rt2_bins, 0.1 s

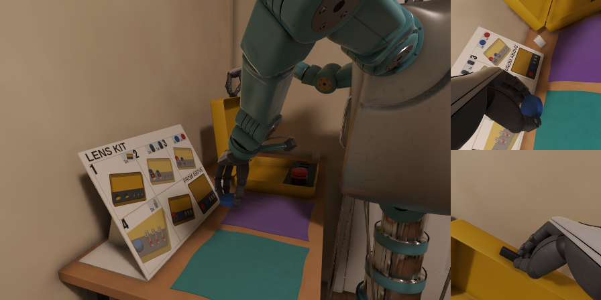R 683 -84 360, -3 36 -93, 92 38 11, 2, tips 17 33 123, 20 51 126, 5 50 126. L 298 356 142, 3 8 -100, -94 33 0, 41, tips 15 -20 124, 21 -75 125, 4 -76 125. Base. Camera -108 814 407, 66 -71 -24, -73 -68 0

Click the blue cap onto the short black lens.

0 128 128 128 128 128 128 249 128 127 128 128 129 128 128 129 128 128 128 128 128 128 128 187 128 128 128 128 128 128 128 128 128 128 128 128
